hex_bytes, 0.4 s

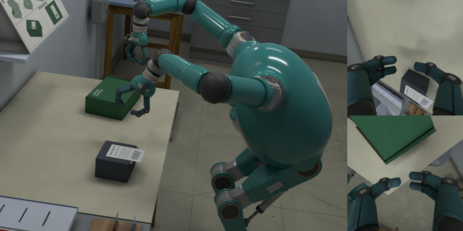R -68 835 2041, -1 100 0, -71 0 70, 15, tips 0 -16 129, 12 15 130, -12 16 131. L -80 844 1612, -49 87 -7, 87 49 -7, 32, tips 0 26 130, 12 -24 131, -12 -24 131. Base. Camera 972, 5 46 88, 99 -11 0

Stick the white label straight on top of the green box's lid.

7BE9847E7802803F18F208008008098007F38078007FF8073DFA9B84A9C8823854BE7800800800800800800800800800800800800
